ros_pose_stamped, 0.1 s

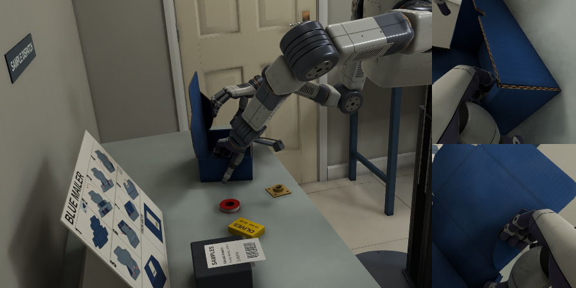R 566 -88 928, 56 17 -81, 73 37 57, 62, tips 15 8 124, 21 85 125, 3 85 126, -12 86 122, -27 88 109. L 570 106 821, 46 2 -89, -2 100 1, 57, tips 15 -11 125, 21 -83 126, 4 -83 125, -13 -83 122, -27 -86 109. Base. Camera 514 1348 1440, 6 -92 -39, -100 -2 -9
right_pose: {position: {x: 0.5663, y: -0.0882, z: 0.9284}, orientation: {x: 0.510, y: 0.804, z: 0.231, w: 0.199}}
right_gripper: {position: 0.0622}
right_thumb: {thumb_x: 0.0148, thumb_y: 0.0082, thumb_z: 0.1242}
right_index: {index_x: 0.0213, index_y: 0.0853, index_z: 0.1254}
right_middle: {middle_x: 0.0035, middle_y: 0.0853, middle_z: 0.1257}
right_ring: {ring_x: -0.0120, ring_y: 0.0857, ring_z: 0.1220}
right_little: {little_x: -0.0272, little_y: 0.0876, little_z: 0.1089}
left_pose: {position: {x: 0.5703, y: 0.1063, z: 0.8206}, orientation: {x: -0.010, y: 0.972, z: 0.009, w: 0.236}}
left_gripper: {position: 0.0573}
left_thumb: {thumb_x: 0.0150, thumb_y: -0.0106, thumb_z: 0.1247}
left_index: {index_x: 0.0208, index_y: -0.0829, index_z: 0.1256}
left_middle: {middle_x: 0.0037, middle_y: -0.0829, middle_z: 0.1254}
left_ring: {ring_x: -0.0125, ring_y: -0.0835, ring_z: 0.1216}
left_little: {little_x: -0.0274, little_y: -0.0856, little_z: 0.1091}
base: {forward: 0.0000, left: 0.0000, turn_left: 0.000}

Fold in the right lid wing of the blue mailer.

right_pose: {position: {x: 0.5818, y: -0.0742, z: 0.9281}, orientation: {x: 0.593, y: 0.752, z: 0.214, w: 0.195}}
right_gripper: {position: 0.0633}
right_thumb: {thumb_x: 0.0149, thumb_y: 0.0082, thumb_z: 0.1242}
right_index: {index_x: 0.0219, index_y: 0.0880, index_z: 0.1253}
right_middle: {middle_x: 0.0036, middle_y: 0.0850, middle_z: 0.1251}
right_ring: {ring_x: -0.0120, ring_y: 0.0858, ring_z: 0.1220}
right_little: {little_x: -0.0272, little_y: 0.0877, little_z: 0.1089}
left_pose: {position: {x: 0.5702, y: 0.1062, z: 0.8071}, orientation: {x: -0.007, y: 0.973, z: 0.024, w: 0.231}}
left_gripper: {position: 0.0635}
left_thumb: {thumb_x: 0.0150, thumb_y: -0.0106, thumb_z: 0.1248}
left_index: {index_x: 0.0252, index_y: -0.0955, index_z: 0.1255}
left_middle: {middle_x: 0.0038, middle_y: -0.0830, middle_z: 0.1253}
left_ring: {ring_x: -0.0125, ring_y: -0.0836, ring_z: 0.1216}
left_little: {little_x: -0.0281, little_y: -0.0851, little_z: 0.1091}
base: {forward: 0.0000, left: 0.0001, turn_left: 0.000}
